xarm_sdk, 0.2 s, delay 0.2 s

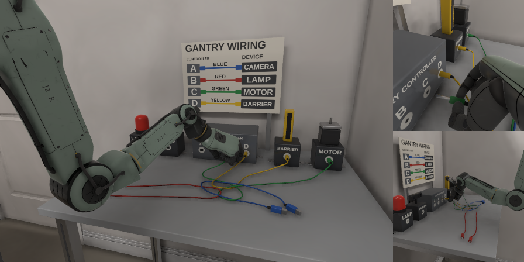R 604 -238 41, 50 4 -86, 6 -100 -1, 0, tips 22 41 128, 25 67 130, 8 54 76, -14 51 68. Base. Camera -196 -396 398, 90 31 -29, 32 -95 -3
arm.set_servo_cartesian([603.9, -237.7, 40.6, -179.6, -30.2, 3.4])
arm.set_gripper_position(1)
arm.move_thumb(22.3, 41.3, 128.1)
arm.move_index(24.5, 67.3, 130.4)
arm.move_middle(7.9, 53.7, 76.1)
arm.move_ring(-13.6, 51.4, 67.5)
base.move(0.0, 0.0, 0.0)

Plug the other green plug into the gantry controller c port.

arm.set_servo_cartesian([616.1, -239.5, 34.6, -179.7, -30.1, -1.0])
arm.set_gripper_position(0)
arm.move_thumb(24.1, 50.2, 124.3)
arm.move_index(26.1, 58.8, 125.9)
arm.move_middle(7.9, 53.2, 76.8)
arm.move_ring(-13.6, 51.5, 67.5)
